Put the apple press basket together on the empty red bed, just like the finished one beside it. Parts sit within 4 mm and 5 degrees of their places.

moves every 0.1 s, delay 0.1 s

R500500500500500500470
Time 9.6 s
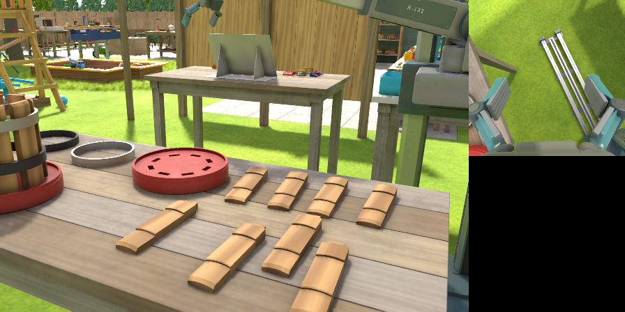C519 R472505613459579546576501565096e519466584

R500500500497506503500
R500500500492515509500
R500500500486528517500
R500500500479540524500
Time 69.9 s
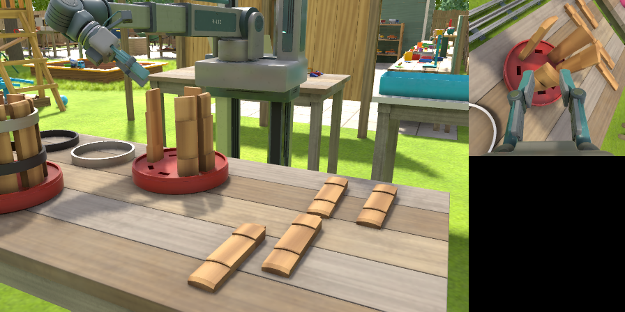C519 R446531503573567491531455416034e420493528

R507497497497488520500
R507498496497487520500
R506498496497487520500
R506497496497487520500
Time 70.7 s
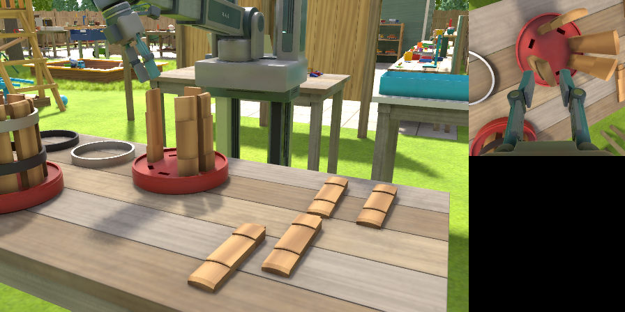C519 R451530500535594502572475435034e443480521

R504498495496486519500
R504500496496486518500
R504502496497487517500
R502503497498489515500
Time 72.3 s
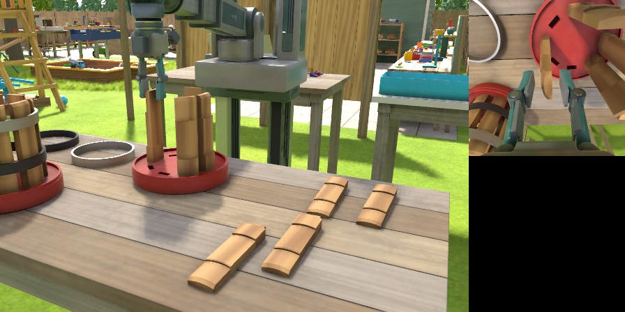C519 R453542498500600500590500457034e461488522

R500506500
hold
R500500500500500500466
hold
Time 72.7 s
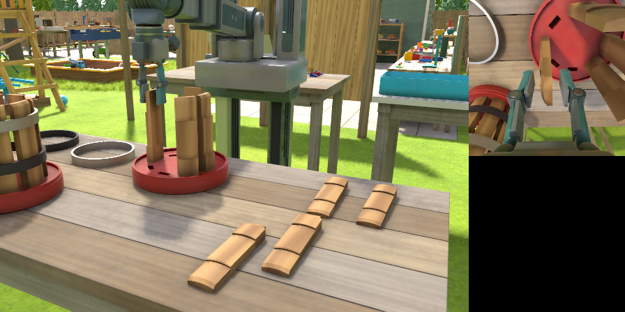C519 R453543498500600500590500457034e461489522

hold
hold
hold
hold
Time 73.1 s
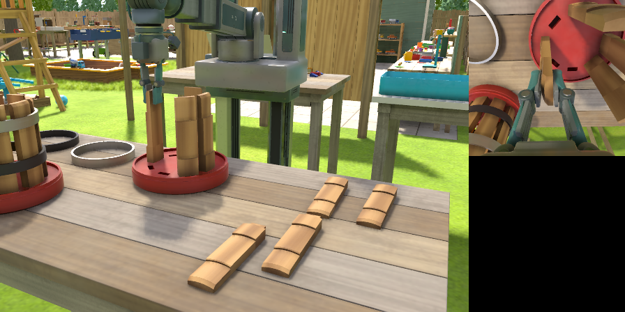C519 R453543498500600500590500457013e461489522

R500499500
R500492500
R500483500
R500476500
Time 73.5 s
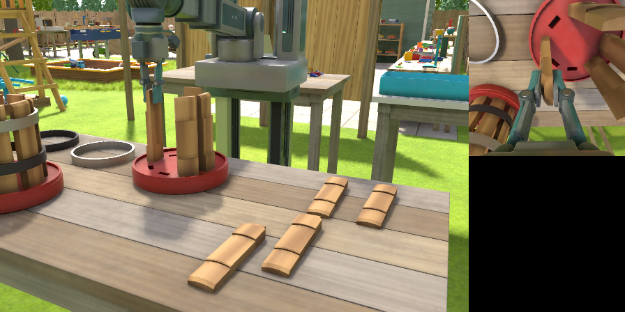C519 R453541498500600500590500457013e461487522

R500475500
R500482500
hold
R500497500
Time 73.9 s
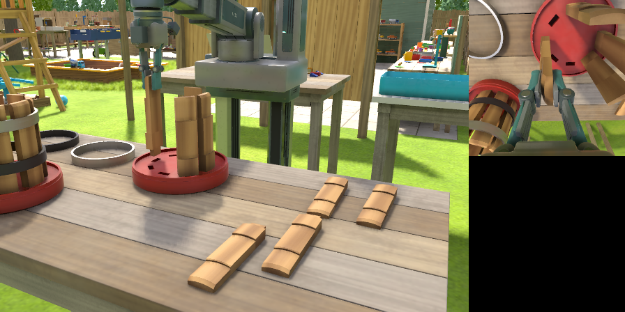C519 R453534498500600500590500457013e461481522

hold
hold
R511499495500497500500
R521499490500493500500
R526499486500487500500
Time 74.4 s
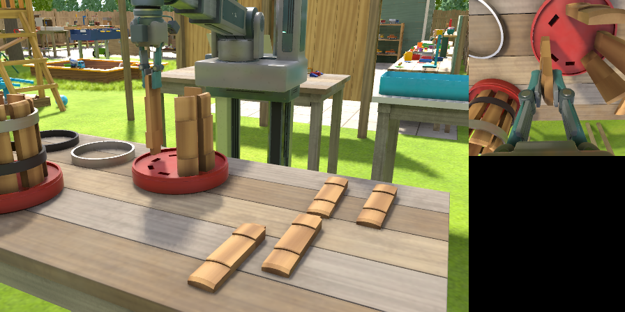C519 R454534497500600500591500458013e463481520

R523499487500482500500
R515499489500479499500
R511500490500477499500
R506500492500476500500
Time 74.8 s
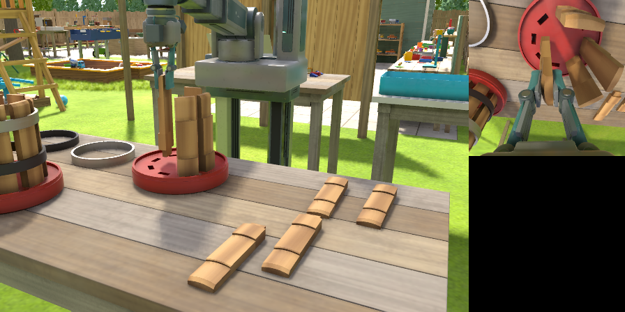C519 R462534493500600500598500478013e468481517

R503501492500475500500
R499501493500475500500
R496502492500476500500
R491503492500477500500
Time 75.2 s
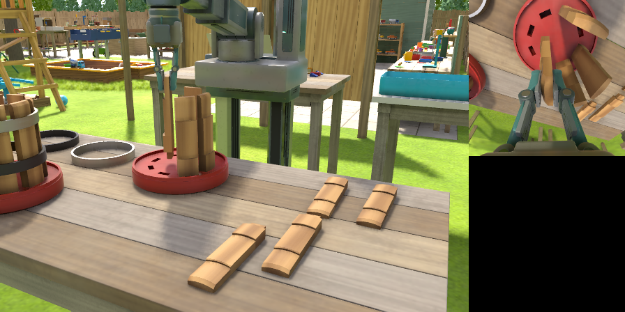C519 R463534490500600500600500507013e469481514

R487503491500479500500
R482504491500484500500
R479505490500489500500
R479505491500494500500
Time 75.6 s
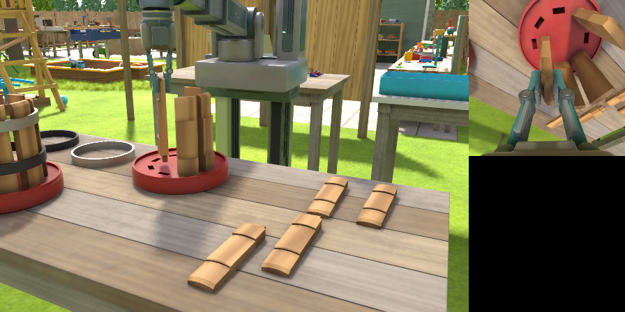C519 R458535487500600500595500530013e464482511

R482504493
R488502496
hold
hold
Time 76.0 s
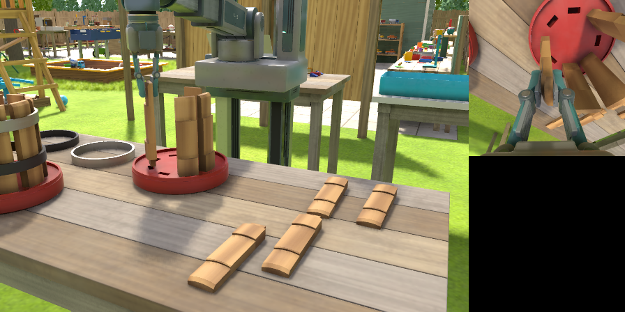C519 R452537485500600500594500534013e459483509

hold
R500502500
R500505499
R500508499
R500509499
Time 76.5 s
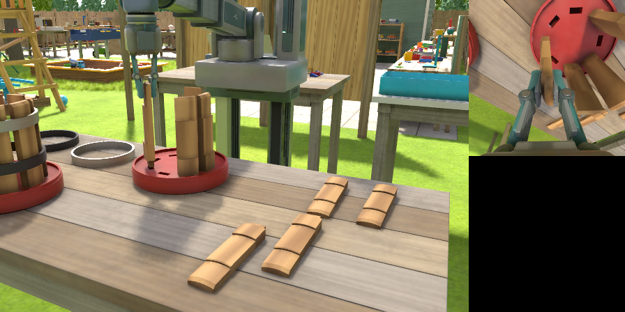C519 R452538485500600500594500534013e459485508

R500507500
hold
hold
hold
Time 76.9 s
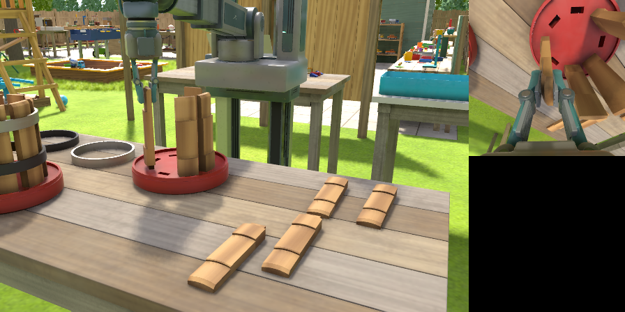C519 R452540485500600500594500534013e459486508

R500503500
R500507500
R500509500
R500508500500500500516
R500505500
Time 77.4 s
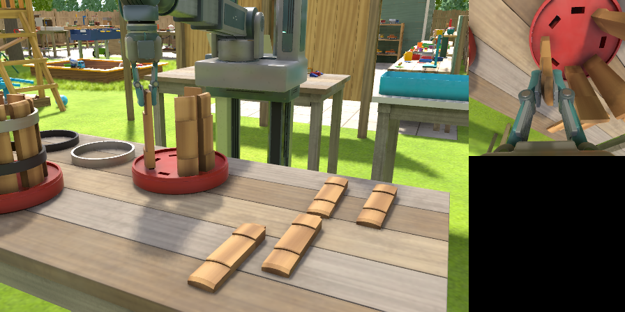C519 R452542485500600500594500534013e459488508

hold
hold
hold
hold
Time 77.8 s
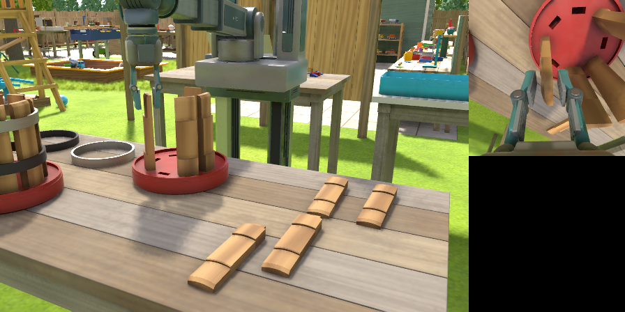C519 R452543485500600500594500534029e459489508

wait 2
R500485500
R500469500500499500537
R500456498499495501500
R501456494499490502500
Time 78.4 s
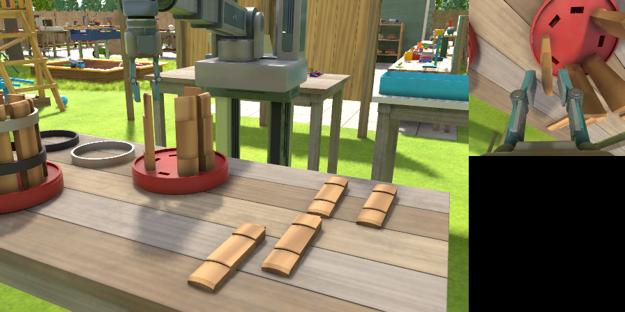C519 R452535485500600500594500535033e459482508

R503464487500484503500
R505475479500480504500
R507487472500478504500
R509496467500477504500
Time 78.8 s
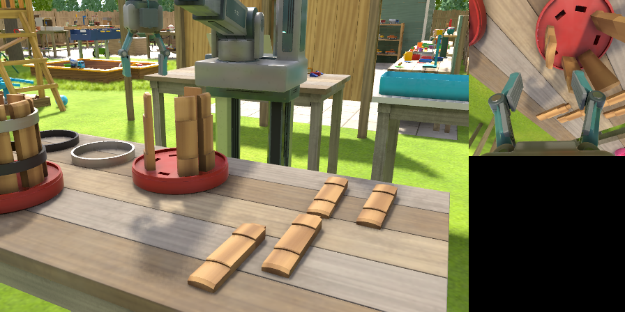C519 R453525479496600499584504554066e462473503

R511502463500476504500
R512507461500476505500
R513510461500476505500
R515513461500477505500
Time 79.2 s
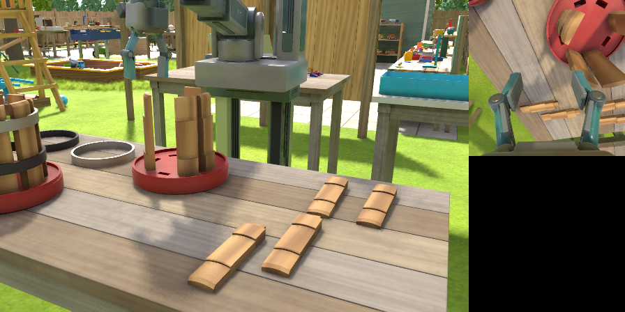C519 R457526466491600497565508576066e468474491

R516515462500477505500
R518516462499477504500
R518518464499476504500
R519519464500476504500
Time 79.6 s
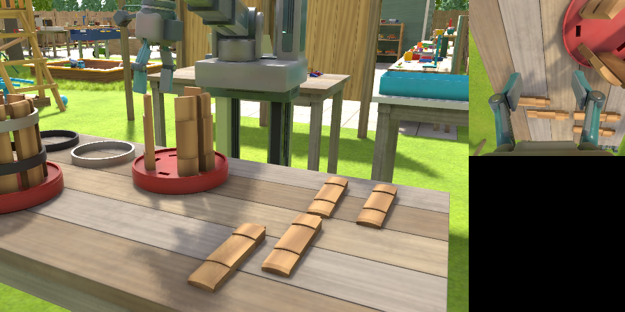C519 R463532453487599494541511591066e475479480

R520521465500476505500
R521521465500477505500
R522523466500477505500
R521523466500477504500
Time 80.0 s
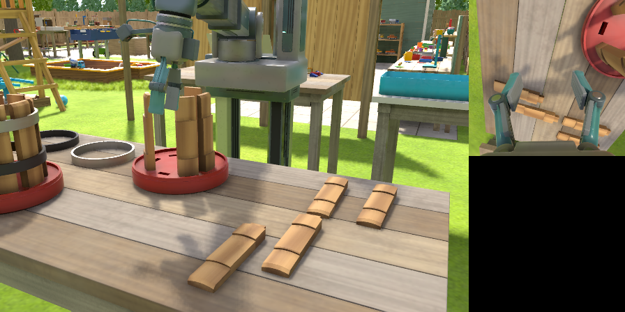C519 R470539440484598490513512598066e482486471

R522523466500476504500
R522524466500476504500
R522524466500476505500
R522524467500476505500
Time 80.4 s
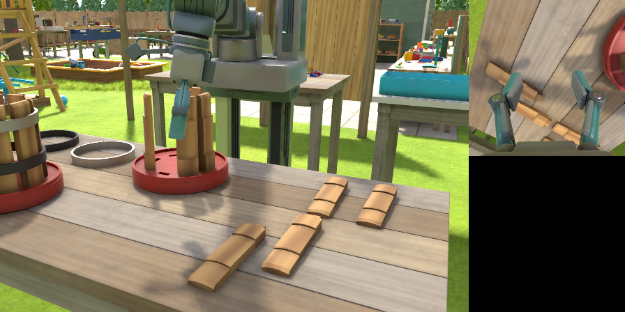C519 R478547429482597486484511598066e490493462

R522524467500477505500
R522524467500477505500
R522524466500477505500
R521525467500476504500
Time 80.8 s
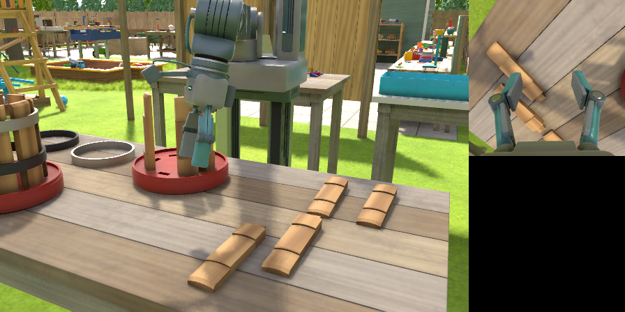C519 R485556417481596481457509590066e497501453

R521524467500476504500
R521525468500476504500
R520526469500477505500
R518527471500477505500
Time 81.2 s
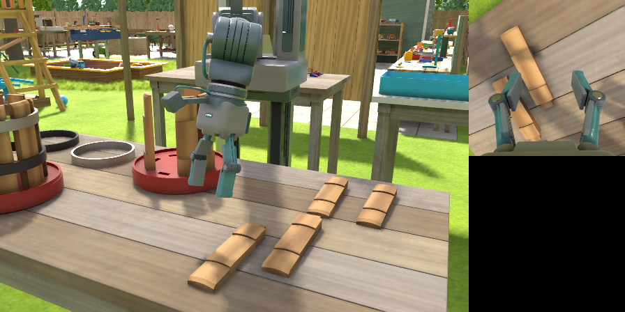C519 R493564406482595476433506574066e503510445

R515527474500478505500
R512528478500478505500
R508525484500482504500
R504521490500486503500
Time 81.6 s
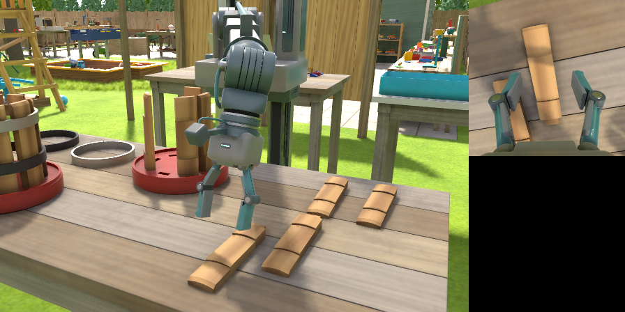C519 R497574398483594472416501555066e506518439

R502513495500491501500
hold
hold
R500500500
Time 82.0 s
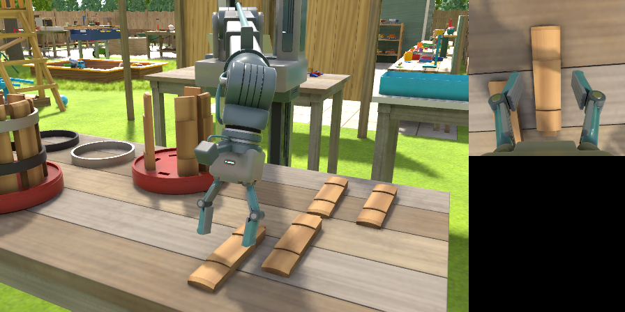C519 R497577397484594470412500548066e506522438

hold
R500502500
R499510499499501501500
R498519497
R498523496
R498520496
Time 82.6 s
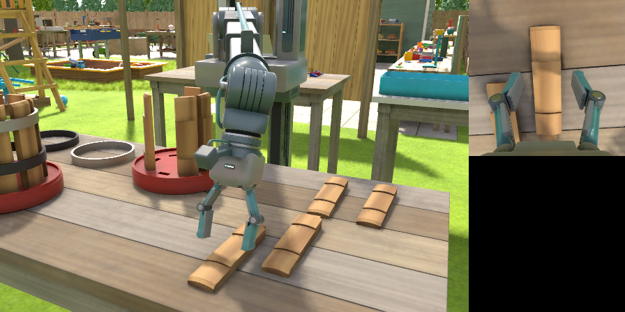C519 R497581396483594470412500548066e506526438

R499513498
hold
hold
hold
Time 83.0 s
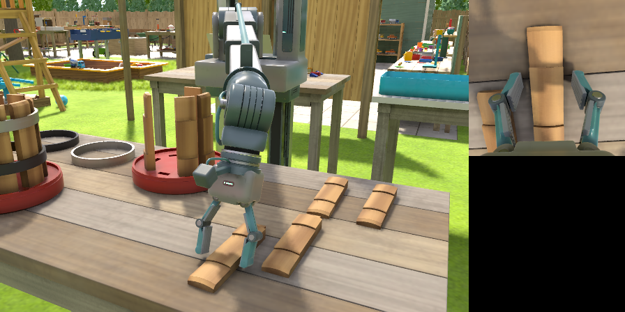C519 R497585395483594470413500548066e506529437

R500500500500500500460
R500500500500500500460
R500500500500500500460
R500500500500500500460
R500500500500500500460
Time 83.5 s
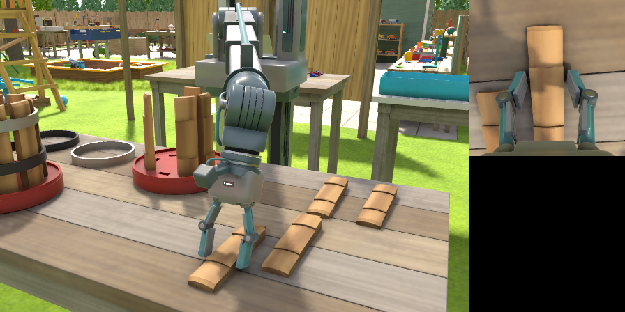C519 R497585395483594470413500548043e506529437

R500500500500500500490
R500498500500500500490
R500487500500500500490
R500475500
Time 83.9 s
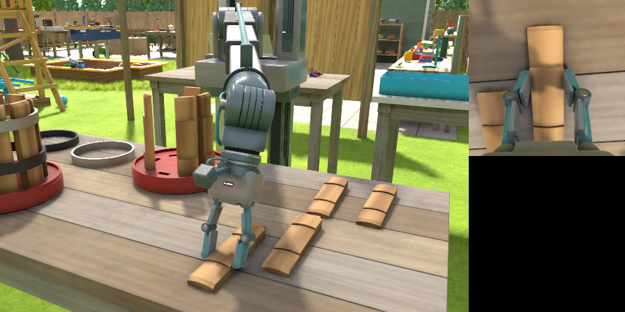C519 R497585395483594470413500548043e506528437

R500468500
R500470500
R500481500
R500490500
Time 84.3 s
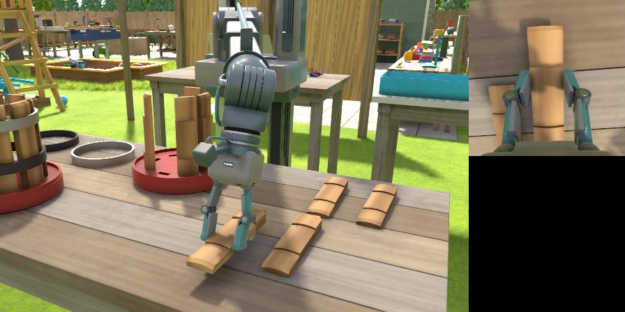C519 R497575395483594470413500548043e506520437

hold
hold
hold
R496493501495500502500
R491486503490500505500
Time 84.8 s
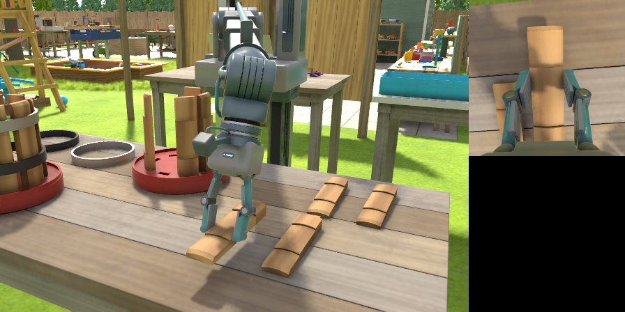C519 R497574395483594469413500548043e506519438

R482480507484501508500
R474479511481501510500
R464480515479502511500
R456481519479501511500
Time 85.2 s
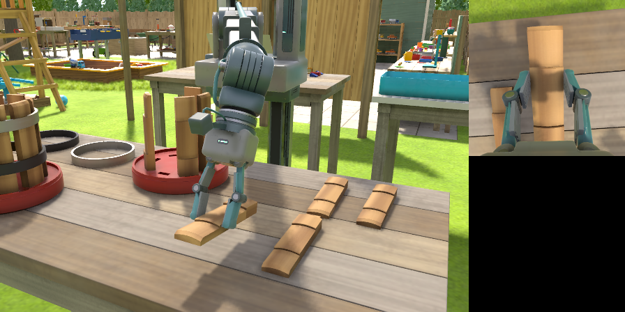C519 R490568398474585453413501549043e504518451

R449478523479501511500
R445473526479501511500
R444468527480501510500
R445464528482501509500
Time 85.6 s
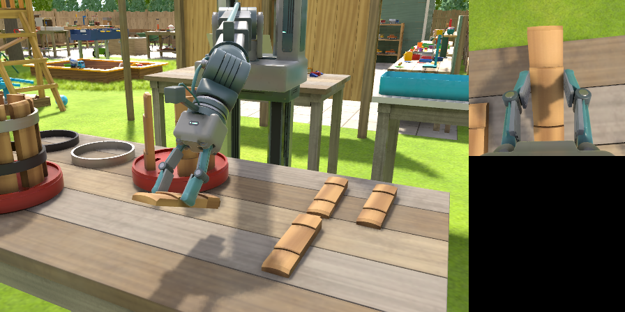C519 R473560405464567435413502550043e493520470

R448462528484500508500
R449460529485500507500
R451460531485500507500
R452460534485500506500
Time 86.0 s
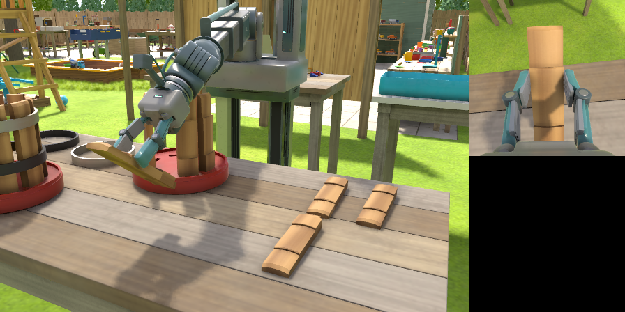C519 R455547415459549423413504549043e480516485

R454461538485499506500
R457462541485498505500
R460465546485497505500
R462469550485496505500
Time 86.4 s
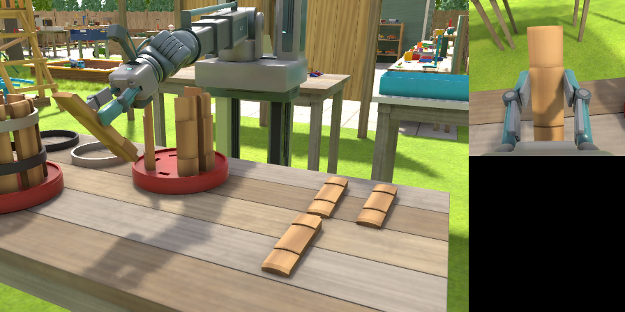C519 R439533428457532415412507547043e468513503

R466475555484495505500
R469482559483493505500
R475494562483491504500
R480506563484489504500
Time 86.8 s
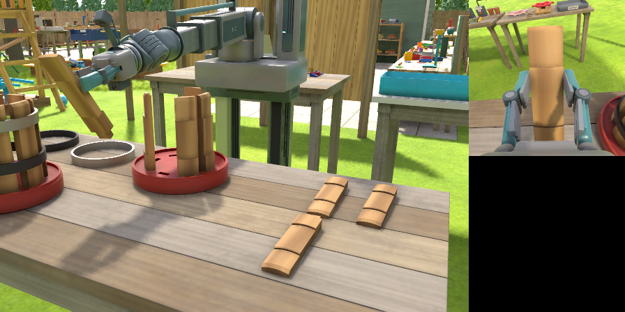C519 R427525447462513408409510539043e456517526

R487518563485488503500
R495526562486487503500
R504531560487486502500
R513530560488486503500
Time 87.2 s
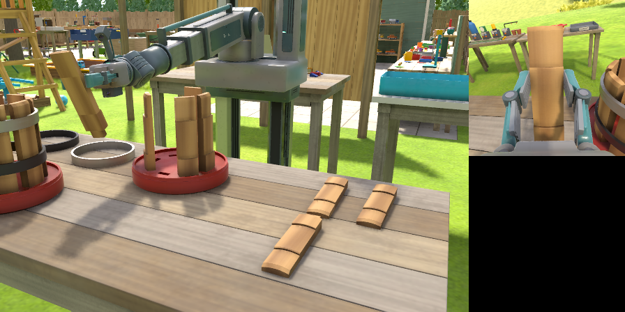C519 R423532469476495403404512524043e448532548

R521526560490486503500
R529520560491486503500
R535514559492485503500
R540509557492485503500
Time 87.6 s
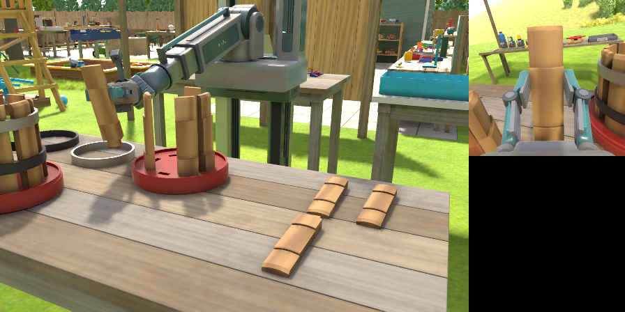C519 R431540490492482402401511506043e448543567

R544506554492484504500
R547504551492483504500
R550504545492481504500
R550505537492480504500
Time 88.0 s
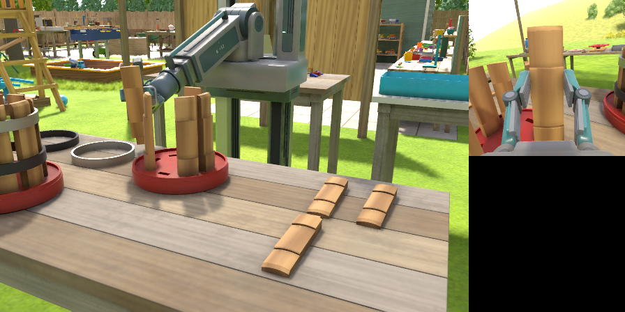C519 R446543509511473404401506487043e453548582

R542508519493483503500
R532512501494487503500
R521516486497492502500
R512517481
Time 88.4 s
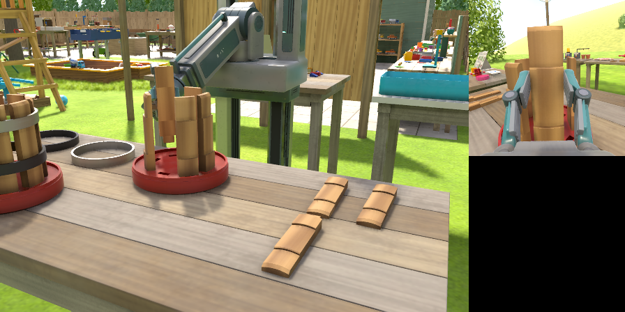C519 R459546515529466411405501468043e455553582

R506513485
hold
R501502498500500500500
hold
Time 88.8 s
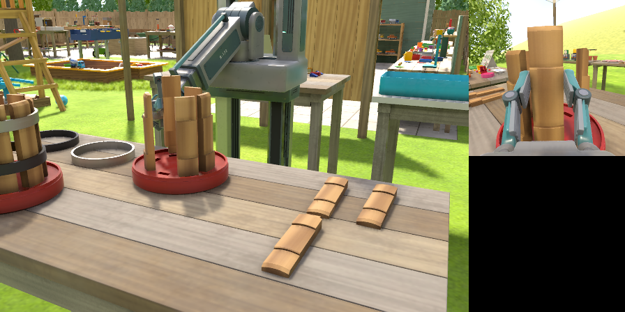C519 R462550510532466412406500466043e456556578

hold
R500502500
R500505500499501500500
R500507499
R500507499
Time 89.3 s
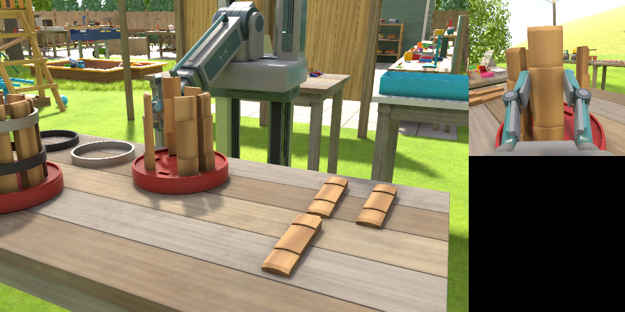C519 R462551510531465412406500467043e456558578

R500508500
R501511500
R501512500
R501511500
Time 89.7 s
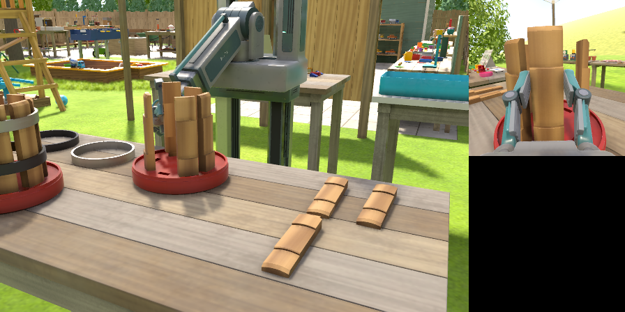C519 R462554510531465412406500467043e456561578

R500508500
hold
hold
hold
R500501500500500500510
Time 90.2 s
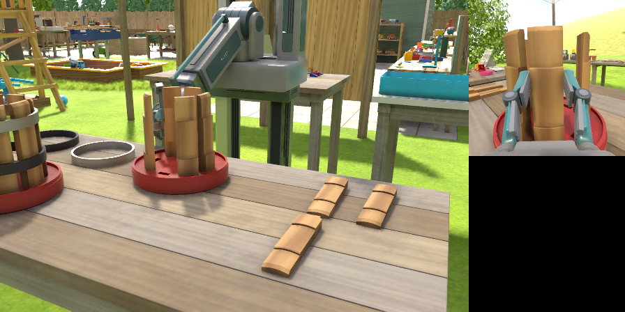C519 R462556510531465412406500467043e456562578

R500501500500500500506
hold
hold
hold
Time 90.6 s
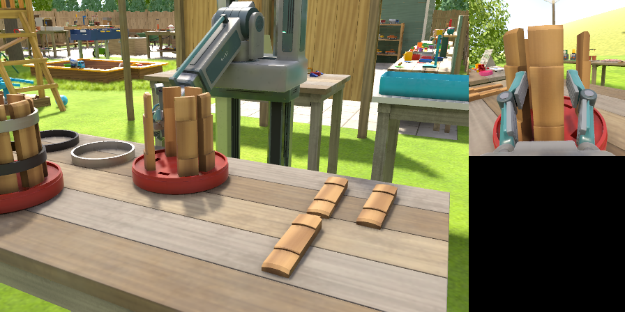C519 R462556510531465412406500467049e456563578

hold
hold
hold
hold
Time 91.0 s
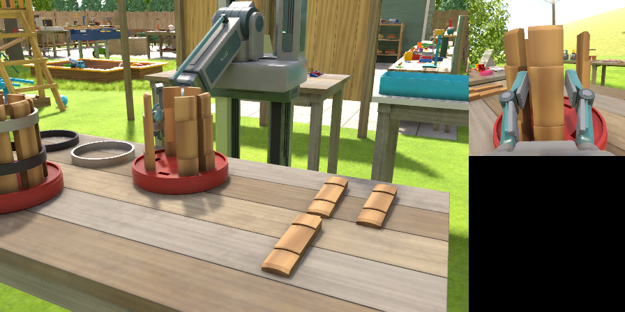C519 R462556510531465412406500467049e456563578

hold
hold
hold
hold
hold
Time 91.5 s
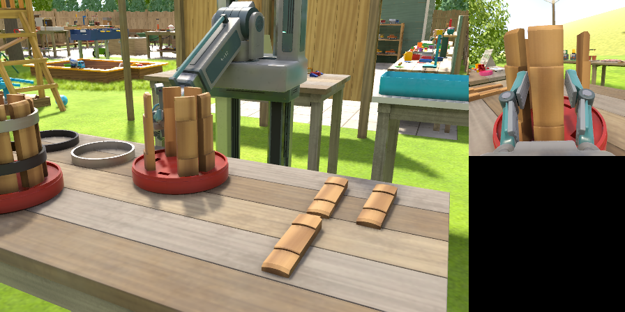C519 R462556510531465412406500467049e456563578

hold
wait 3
R496495512
R489488524501500500517
R474479528503503499500
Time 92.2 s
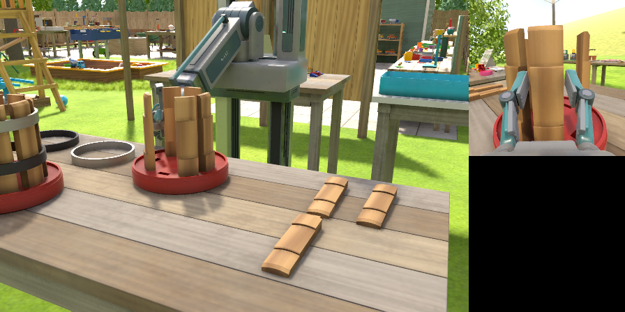C519 R461556512531465412406500467049e455561581

R460472520506507499500
R451465504508510498500
R450460489508512498500
R456455475507512498500
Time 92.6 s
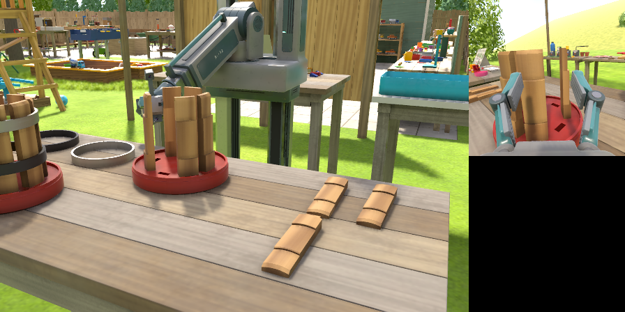C519 R448546518524471407403503474066e448548587

R466453464506512498500
R483453456506512498500
R500455452507512498500
R520461451508511498500
